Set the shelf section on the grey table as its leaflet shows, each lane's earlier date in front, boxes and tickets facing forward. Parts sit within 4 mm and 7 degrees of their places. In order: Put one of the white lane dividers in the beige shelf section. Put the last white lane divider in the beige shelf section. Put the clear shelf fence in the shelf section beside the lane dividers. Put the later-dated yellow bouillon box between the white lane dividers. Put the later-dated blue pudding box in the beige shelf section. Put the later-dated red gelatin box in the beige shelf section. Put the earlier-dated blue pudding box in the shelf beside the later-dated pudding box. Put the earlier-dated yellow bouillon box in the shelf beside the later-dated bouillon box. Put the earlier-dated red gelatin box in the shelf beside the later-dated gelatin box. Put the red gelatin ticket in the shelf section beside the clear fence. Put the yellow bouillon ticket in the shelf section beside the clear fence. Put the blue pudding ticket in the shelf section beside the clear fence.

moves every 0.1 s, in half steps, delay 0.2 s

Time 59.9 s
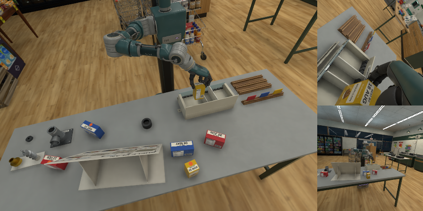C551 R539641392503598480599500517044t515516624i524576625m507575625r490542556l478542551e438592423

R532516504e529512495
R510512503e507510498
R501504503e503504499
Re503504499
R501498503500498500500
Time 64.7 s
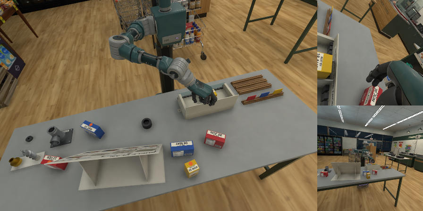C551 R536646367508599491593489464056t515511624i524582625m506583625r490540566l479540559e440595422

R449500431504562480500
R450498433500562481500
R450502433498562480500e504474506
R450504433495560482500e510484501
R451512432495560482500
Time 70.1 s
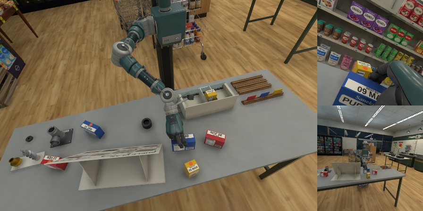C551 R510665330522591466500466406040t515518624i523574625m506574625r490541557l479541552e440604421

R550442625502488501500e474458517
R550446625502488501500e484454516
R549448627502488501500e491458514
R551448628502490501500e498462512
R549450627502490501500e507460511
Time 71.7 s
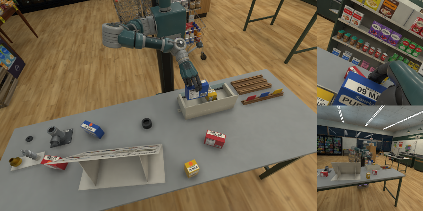C551 R532641389527592471514467407040t515519624i523574625m506574625r490542556l478542551e435582427

R501554503499500502500
R501568504
R501574504
R499572502e509544486
R499564502e512538489
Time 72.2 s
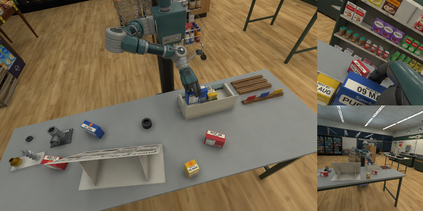C551 R532653389526592472515467407040t515519624i523574625m506574625r490542556l478542551e437587424

R501546503e509528492
R501528503e504520495
R501510503
hold
hold
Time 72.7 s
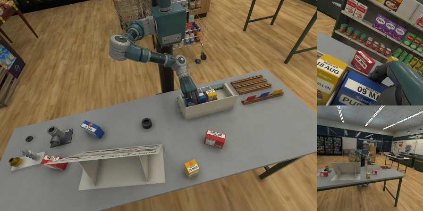C551 R532665389526592472515467407040t515519624i523574625m506574625r490542556l478542551e440595422

hold
Rt501510499i500496500m499496499
Rt500499500i500499500m500499500
R501500503i500501500m500501500
R501498503t500498500i500501500m500501500
Rt500498500i500502500m500502500
R501494503t500497500i500503500m500502500
R501484503m500502500
R501470503
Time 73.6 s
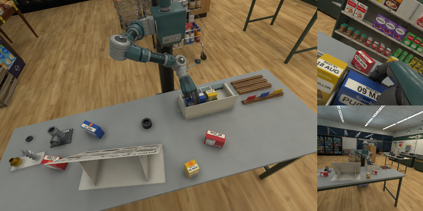C551 R532665389526592472515467407045t515516624i524577625m506577625r490542556l478542551e439596422

R502450501
R506436494500502500500e494460511
R516434463500510500500i500499500r500500501l500500501e519460506
R530442428500520500500i500499500m500501500r500500503l500498504e540470498
R541460398498530499500i500501500r500499504l500499503e571488489
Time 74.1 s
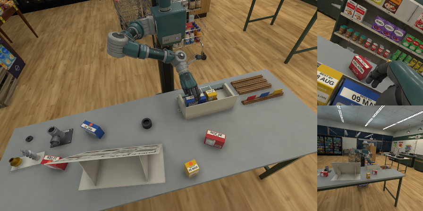C551 R532656389526592472515467407049t515514624i524579625m506579625r490542556l478542551e438591423

R546476384498538499500i500501500r500498507l501498505e593504486
R549490381498542499500r500499505l500500503e610522485
R546500383498544499500r500499505l500500503e619534490
R541514391497542501500r500500502l500500502e621546497
R538524401496538501500r500500502e623560504
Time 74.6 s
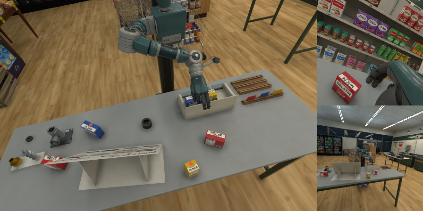C551 R541647364518592466490468406050t515514624i524579625m506580625r490540563l478540556e456588421

R533542416496532499500
R528560431496526499500l501500501e608598516
R519568456497520501500e586600519
R509558480
R501534496l500499501e520546509
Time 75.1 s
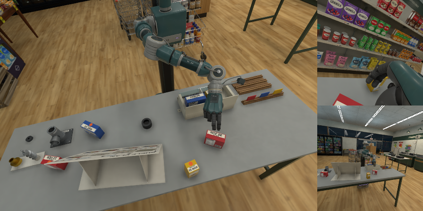C551 R550655340508592462462468413050t515514624i524579625m506580625r490540566l478540558e485603423

R497514501
hold
hold
hold
R499518504498502499500t500497500i500503500m500503500
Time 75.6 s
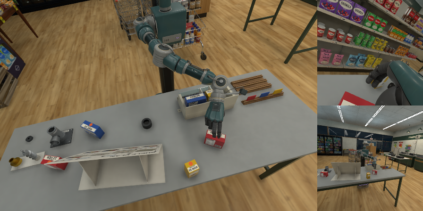C551 R551663336505592461459467415050t515514624i524579625m506580625r490540566l478539560e491614424

R497538503t500493500i500507500m500507500e506540506
R497556503i500507500e512558508
R497560503e511562512
R499554504e514554515
R501542504
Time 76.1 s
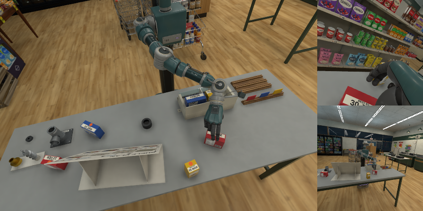C551 R550670336505592461458466416061t515509624i524585625m506585625r490540566l478539560e491620425

R501522504
R501508504
hold
hold
hold
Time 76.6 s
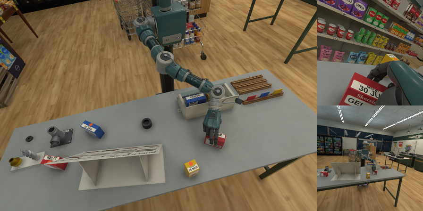C551 R550679336505592460458466416064t515507624i524587625m506586625r490540566l478539560e493628427

hold
hold
R499498504
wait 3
Rt500505500i500497500m500497500
Rt500507500i500495500m500495500
Ri500495500m500495500
Rt500505500i500495500m500495500
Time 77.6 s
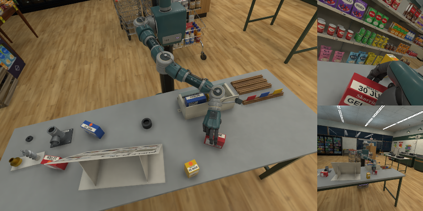C551 R550679336505592460458466416061t515509624i524585625m506585625r490540566l478539560e493627427

Rt500504500i500495500m500495500
Rt500504500i500495500m500495500
Rt500503500i500495500m500495500
Rt500503500i500495500m500495500
Rt500502500i500499500m500499500
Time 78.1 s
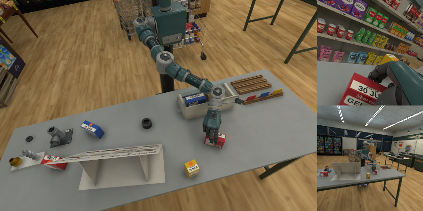C551 R550679336505592460458466416046t515516624i524578625m506578625r490540566l478539560e493627427

R499498504t500509499i500497500m500497499r500500498l501500498
Rt501517497i499494499m500494498r500500497
Rt501519497i499492499m500492498l501501497
Rt501519496i499490498m500490497r500500497l501501497
Rm500489497r500500497
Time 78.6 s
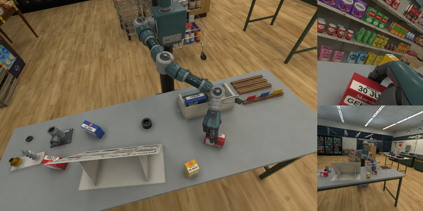C551 R550679336505592461458466416042t515519624i524576625m506576625r490540564l479539558e492627427

R499488502i499490498l500500498
R499474502r500500497l500500498
R501450504
R501428509498498499500m499491498r500501497l500501498
R505404518496492501500
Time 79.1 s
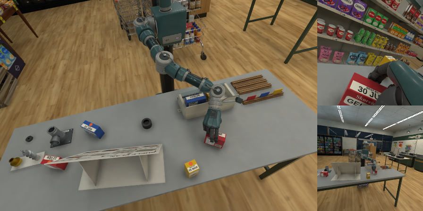C551 R550676336505592460458466416040t515519624i523575625m507575625r490540560l479540554e492626427

R511386537495482503500e445440474
R520384561492474504500r500501498l500501498e434436477
R529396587491468503500e437442480
R537420606489466503500
R544442619487464502500
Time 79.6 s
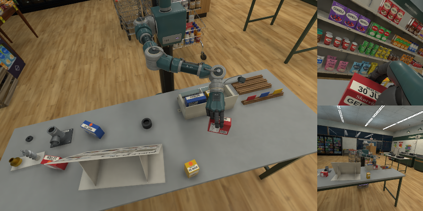C551 R553651345509590457470461413040t515519624i523575625m506575625r490541557l478541552e480614421

R546464626487464502500r500502499e468480496
R546476630489464501500e480486498
R547482635489466501500e492488499
R550486638490468499500e510496501
R549492629492472499500e526496504
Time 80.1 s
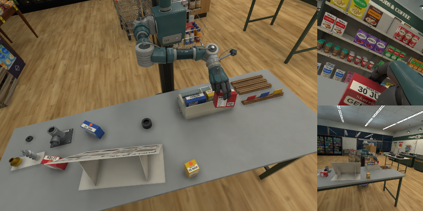C551 R563639374522585452497451413040t515519624i523575625m506574625r490543556l478542551e470607419

R544500613494480498500e532500506
R531508579
R518518543500496500500
R506518514
hold
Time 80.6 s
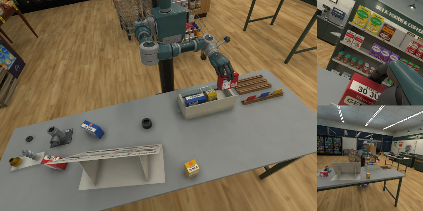C551 R573638401531581451511446417040t515519624i523574625m506574625r490543556l478542551e475606420

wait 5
R501500503
hold
R501500503
hold
hold
R498504499505498504500
R497514497511498506500
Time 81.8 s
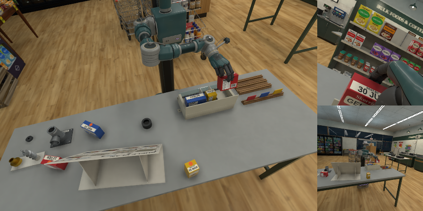C551 R573641401531582452511446416040t515519624i523574625m506574625r490543556l478542551e476608420

R497534497
R497554501504500501500
R499570504e500538500
R501576503e506536502
R501576503
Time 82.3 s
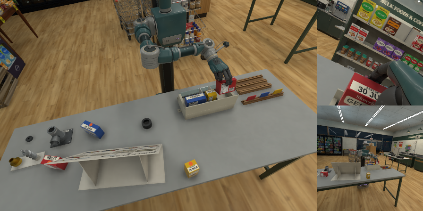C551 R572649401529585456513451414040t515519624i523574625m506574625r490543556l478542551e475611420

R501570504
R499548502
R499528502
R499510502
hold
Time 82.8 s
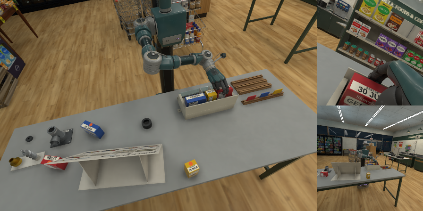C551 R573665400530585456513451414040t515519624i523574625m506574625r490543556l478542551e476621421

hold
Rt500510499i500496500m500495499
R499500502t500499500i500499500m500499500
Ri500501500m500501500
R499498502t500498500i500501500m500501500
Rt500499500i500502500m500502500
R501494503t500498500i500503500m500503500
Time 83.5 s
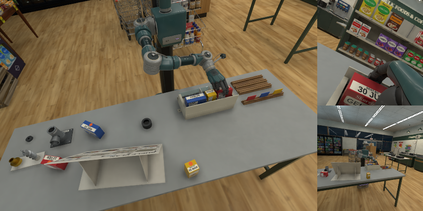C551 R573666401529585456513451414044t515517624i523576625m506576625r490543556l478542551e476621421

R501484503t500498500e503484499
R501472503
R497456501
R487446500
R452454491501500503500i500499500r500499501l500499501
R413474483503502505500r500499502e416474488
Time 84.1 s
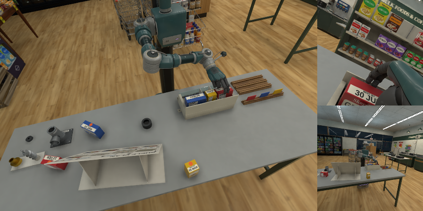C551 R572661401529585456513451414049t515515624i524579625m506579626r490543556l478542551e476618420

R378492473504508508500i500500501r500498506l501498505e392476490
R366498472505510510500i500501500r500499504l501499504e383482498
R362500470506514513500r500498507l501498504
R364504473508516513500l501498503
R366504472510516516500r500499505
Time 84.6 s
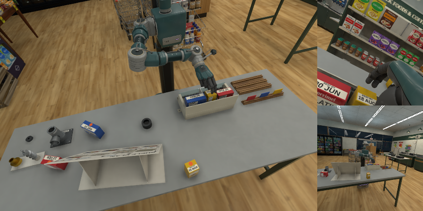C551 R550654396524587457512454412049t515515624i524579626m506579625r490541560l479540555e456612418

R368502472509518518500l500500502e399470526
R369502470511518518500e410466532
R371502471511520518500e411474536
R369504470513520519500l500501501e413488541
R369504470515522519500e419488543
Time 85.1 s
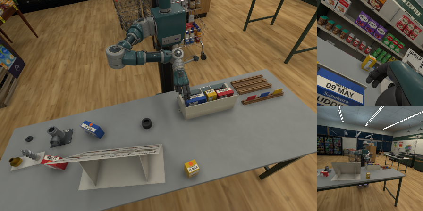C551 R515655388507592462505462408050t515515624i524580625m506579625r490540566l479538558e429608424

R371502471515522519500e427490544
R371504471515522519500e435492544
R371504471515522518500e439496546
R369504470515522518500e444500545
R371502471515520518500e450500543
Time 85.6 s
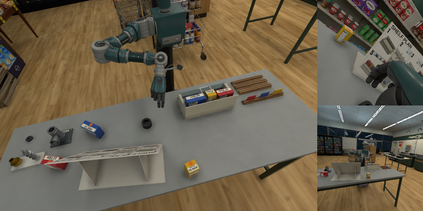C551 R481657381486596474493473404050t515515624i524580625m506579625r490540566l479539559e409605435

R369504470516520516500e457498541
R369504468516520516500
R367502468516520516500
R367504470517520514500
R367504470515520513500e480502523
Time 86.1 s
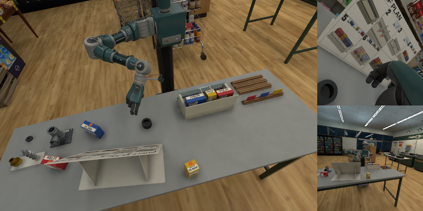C551 R448658373470595492478485404050t515515624i524580625m506579625r490540566l479539559e397605445

R364504471513518513500e483502520
R362502470513516511500e486504517
R362504470511514510500e490506511
R364506471510512509500e497504503
R376510473506508506500e500502500
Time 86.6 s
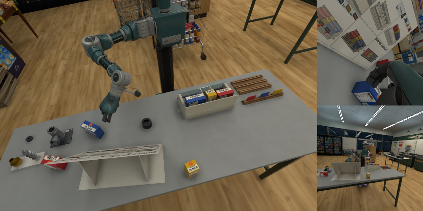C551 R413660365460591511464496407050t515515624i524580625m506579625r490540566l479539559e392606451

R394512478505506504500
R426510487
R458510493
R485506500
hold
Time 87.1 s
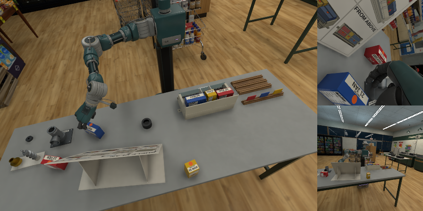C551 R384663359458588521457501410050t515515624i524580625m506579625r490540566l479539559e392607451

hold
hold
R502498501
hold
hold
